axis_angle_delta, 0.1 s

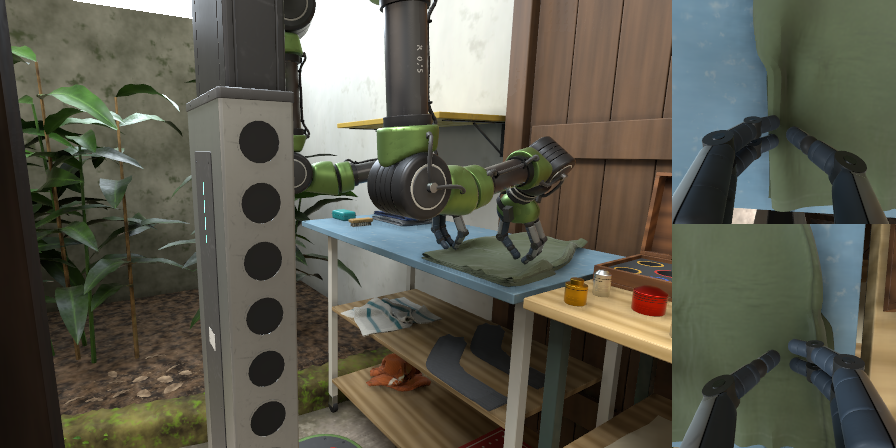R 491 -147 839, 30 4 -95, 14 -99 0, 9, tips 0 -13 145, 12 13 146, -12 13 146. L 460 37 830, 25 0 -97, 0 -100 0, 7, tips 0 11 143, 12 -13 145, -12 -12 145. Base. Camera -326 -722 1073, 49 86 -18, 87 -50 0

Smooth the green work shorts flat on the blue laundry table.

right position: -0.1 -0.1 -0.7; rotation: -0.43 -0.90 0.09 0.1; gripper: 0.0; thumb: 0.0 0.1 0.0; index: 0.0 -0.2 0.0; middle: 0.0 -0.2 0.0
left position: -0.1 0.0 -0.6; rotation: -0.71 -0.45 -0.55 0.2; gripper: 0.7; thumb: 0.0 -0.2 0.0; index: 0.0 0.1 0.0; middle: 0.0 0.1 0.0
base: 0.0 0.0 0.0
